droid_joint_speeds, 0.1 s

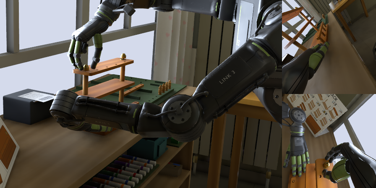R joints 93 36 -90 101 71 -61 39, 533 -65 198, 0 0 -100, 85 53 0, 26, tips 15 26 124, 24 68 125, 6 68 125, -10 41 65, -21 39 59. L joints 45 13 -37 56 83 -83 -86, 505 47 -22, -3 -22 -98, 23 95 -22, 30, tips 56 -104 74, 27 -144 96, 5 -154 101, -17 -145 97, -40 -123 85. Torso joints 394. Base. Camera 372 1247 469, 0 -97 -26, -100 -1 6

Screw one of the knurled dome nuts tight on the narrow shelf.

[0.00, -0.01, -0.01, -0.02, 0.03, -0.03, -0.03, 0.74, 0.002, 0.024, -0.003, 0.000, -0.031, 0.004, 0.000, -0.024, 0.000, 0.000, 0.000, 0.000, 0.000, 0.000, 0.000, 0.00, 0.00, 0.00, 0.00, 0.00, 0.00, 0.00, 0.84, 0.000, 0.000, 0.000, 0.000, -0.005, -0.016, 0.000, 0.000, 0.000, 0.000, 0.000, 0.000, 0.000, 0.000, 0.000, 0.000, 0.000, 0.000, 0.00]
